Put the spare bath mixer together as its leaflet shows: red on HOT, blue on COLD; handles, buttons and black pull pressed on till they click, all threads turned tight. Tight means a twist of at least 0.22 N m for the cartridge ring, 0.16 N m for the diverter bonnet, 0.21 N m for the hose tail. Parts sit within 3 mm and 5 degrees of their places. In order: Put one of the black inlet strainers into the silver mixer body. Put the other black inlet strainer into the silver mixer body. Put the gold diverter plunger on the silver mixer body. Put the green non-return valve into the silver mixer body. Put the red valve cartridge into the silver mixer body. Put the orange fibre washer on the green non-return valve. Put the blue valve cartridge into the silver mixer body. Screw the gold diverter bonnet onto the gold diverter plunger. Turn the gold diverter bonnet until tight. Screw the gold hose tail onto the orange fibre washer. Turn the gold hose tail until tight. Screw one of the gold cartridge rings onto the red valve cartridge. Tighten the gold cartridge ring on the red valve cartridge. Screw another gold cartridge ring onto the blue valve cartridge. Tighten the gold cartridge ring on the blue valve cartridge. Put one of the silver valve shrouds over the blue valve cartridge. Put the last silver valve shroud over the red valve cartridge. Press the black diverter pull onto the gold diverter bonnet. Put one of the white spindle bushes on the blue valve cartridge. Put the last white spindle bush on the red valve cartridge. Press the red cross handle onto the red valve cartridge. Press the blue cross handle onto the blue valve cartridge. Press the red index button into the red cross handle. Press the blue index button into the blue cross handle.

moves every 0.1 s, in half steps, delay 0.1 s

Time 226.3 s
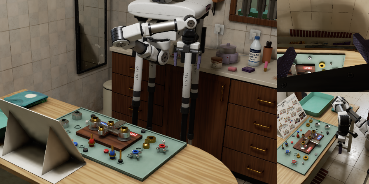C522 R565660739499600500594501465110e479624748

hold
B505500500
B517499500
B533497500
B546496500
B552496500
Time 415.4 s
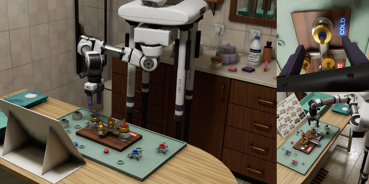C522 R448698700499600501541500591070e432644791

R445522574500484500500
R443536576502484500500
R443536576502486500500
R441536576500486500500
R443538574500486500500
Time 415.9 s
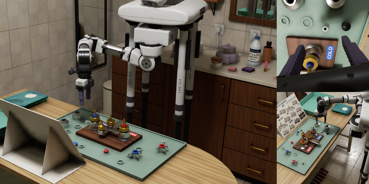C522 R433704720500600501528499596070e436651813

R452548563500486500500
R463558548500488500500
R478556529502492502500e507538520
R491546511502494502500e501528508
R500526502500498500500
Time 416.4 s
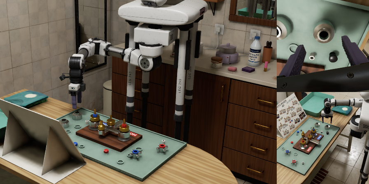C522 R424718733500600501518499598070e440660822

hold
hold
hold
R500520500
R500538500
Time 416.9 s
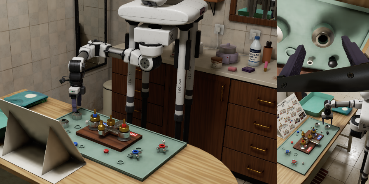C522 R424721733500600501517499598070e440661822

R500546500
R500544500
R500534500
R500522500
R500512500
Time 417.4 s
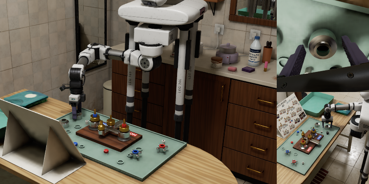C522 R424731733500600501517499598070e440666822

hold
hold
R500498500500500500471
hold
hold
hold
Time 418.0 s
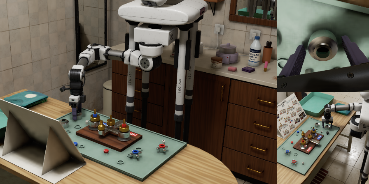C522 R424732733500600501517499598065e440666822

hold
hold
hold
hold
R502480496
R509458489
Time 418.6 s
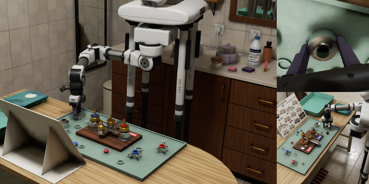C522 R424730733500600501517499598053e440665822

R524442470
R535434452
R542432443
R546434439
R548434437
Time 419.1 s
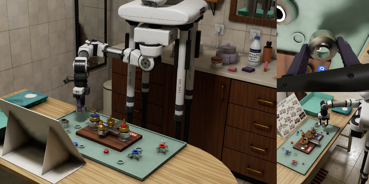C522 R433713721499600501517499598053e435656811

R546434437e483472431
R546436437e487470431
R548440435
R551452433
R548470435
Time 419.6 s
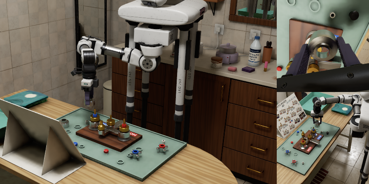C522 R446697703499600501517499598053e432647792

R533500454
R518522477
R507520492
hold
hold
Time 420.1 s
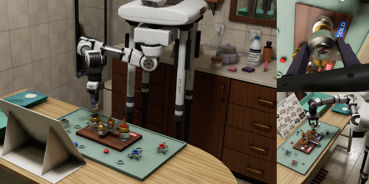C522 R451699697500600501517499598053e431647785

hold
R500522500
R500544500
R500552500
R498546500
R498536500
